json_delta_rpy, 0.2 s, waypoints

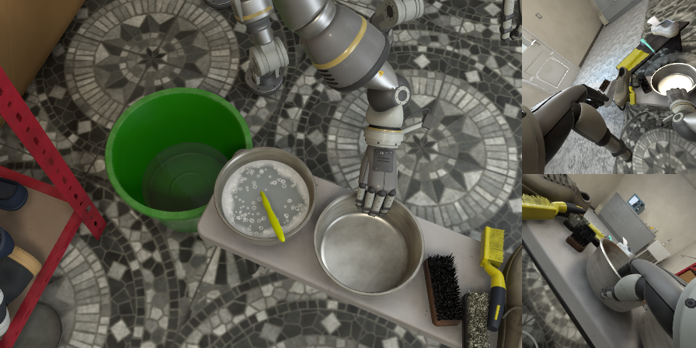R 662 -154 30, 25 -19 -95, 84 -44 31, 0, tips 14 39 105, 18 49 106, 2 48 105, -10 48 101, -22 51 92. L 562 16 365, 0 0 -100, -100 0 0, 81, tips 13 10 103, 18 -89 104, 3 -89 105, -11 -90 102, -24 -88 86. Camera 971 -497 1052, -40 16 -90, 40 92 -1

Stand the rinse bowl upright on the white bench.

{"right": {"position": {"x": -0.1, "y": -0.5, "z": 1.2}, "rotation": {"roll": -0.1, "pitch": 0.0, "yaw": 0.0}, "thumb": {"thumb_x": 1.0, "thumb_y": 40.1, "thumb_z": -28.0}, "index": {"index_x": -2.5, "index_y": -28.2, "index_z": -15.4}, "middle": {"middle_x": 2.3, "middle_y": -11.6, "middle_z": -5.4}, "ring": {"ring_x": 0.1, "ring_y": -2.4, "ring_z": -1.3}, "little": {"little_x": -1.0, "little_y": -1.0, "little_z": 0.0}}, "left": {"position": {"x": 16.3, "y": 52.2, "z": 24.4}, "rotation": {"roll": 0.1, "pitch": 0.0, "yaw": 0.0}}}
